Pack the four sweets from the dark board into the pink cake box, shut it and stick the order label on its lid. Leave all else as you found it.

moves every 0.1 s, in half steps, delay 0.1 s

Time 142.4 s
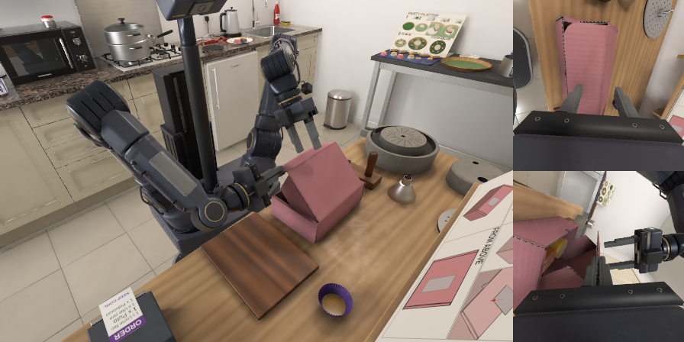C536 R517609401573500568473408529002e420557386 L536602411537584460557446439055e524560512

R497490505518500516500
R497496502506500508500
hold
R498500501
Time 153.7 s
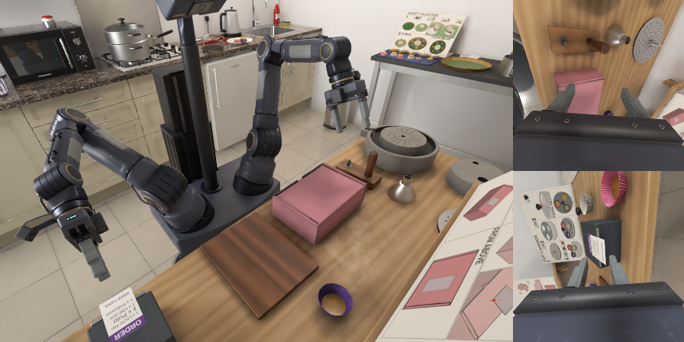C536 R425621329556547432471588537036e359595440 L572600434525585453561448439080e515565525

R528520470
R528520470
R523518474
R517514479
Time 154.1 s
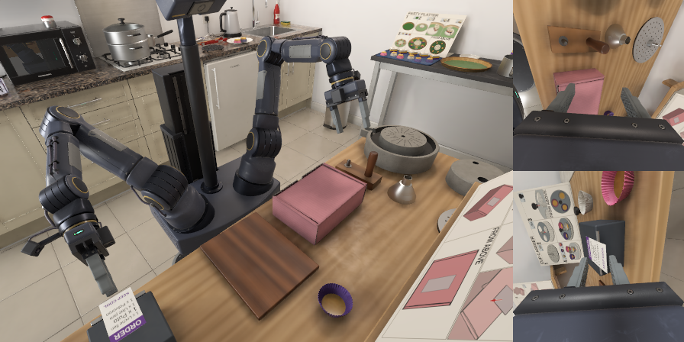C536 R430625323556547432471588537036e360590432 L572600434525585453561448439080e515565525

R510508487
hold
hold
hold
hold
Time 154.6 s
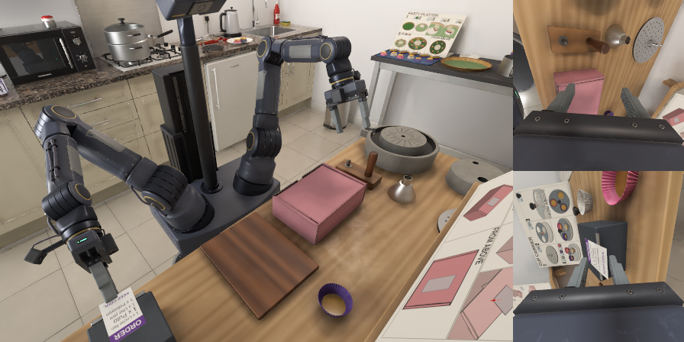C536 R432627321556547432471588537036e360587427 L572600434525585453561448439080e515565525

R501500502500500500464
hold
hold
hold
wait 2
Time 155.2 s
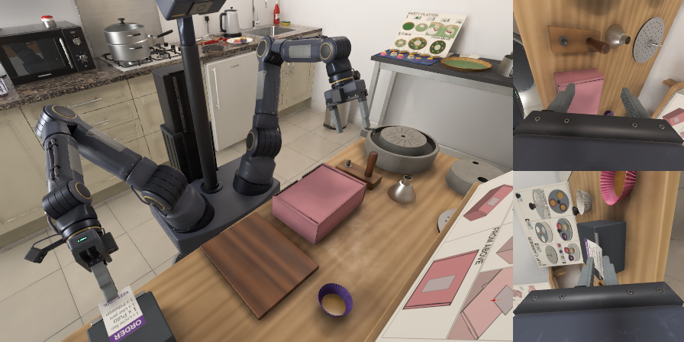C536 R432627321556547432471588537001e360587428 L572600434525585453561448439080e515565525

R500498500
R497484502
R493464508
R485450517
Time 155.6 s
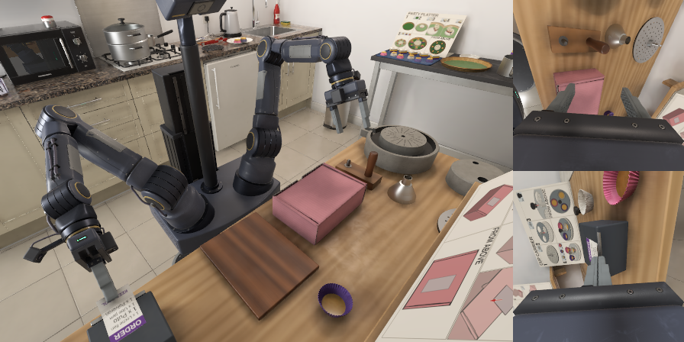C536 R432625321556547432471588537000e360587428 L572600434525585453561449439080e515565525

R480446523
R478450527e500514538
R481456525e501514533
R488472514e501508520
